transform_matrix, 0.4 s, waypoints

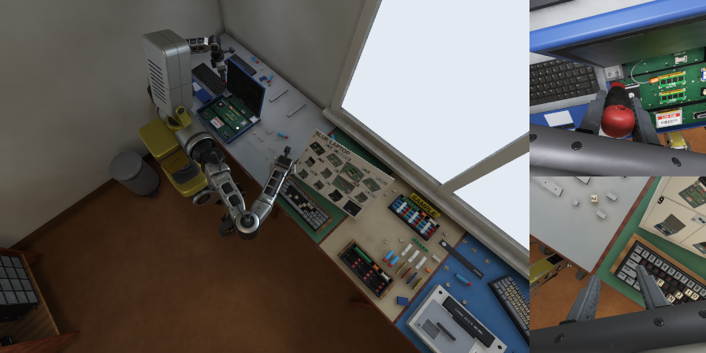R 303 -357 173, 16 20 -97, 76 -65 0, 48. L 429 338 186, 2 -1 -100, -36 -93 0, 32. Base. Camera -53 -726 1268, 23 34 -91, 79 -61 -2
right matrix: 0.625 0.763 0.164 0.303 0.736 -0.646 0.200 -0.357 0.258 -0.005 -0.966 0.173; gripper: 0.048
left matrix: 0.932 -0.361 0.022 0.429 -0.361 -0.932 -0.009 0.338 0.024 0.000 -1.000 0.186; gripper: 0.032
base: 0.000 0.000 0.000

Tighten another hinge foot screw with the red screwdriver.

right matrix: 0.626 0.763 0.163 0.304 0.736 -0.646 0.200 -0.356 0.257 -0.005 -0.966 0.173
left matrix: 0.328 -0.945 0.006 0.428 -0.944 -0.328 -0.019 0.338 0.020 0.000 -1.000 0.182; gripper: 0.029
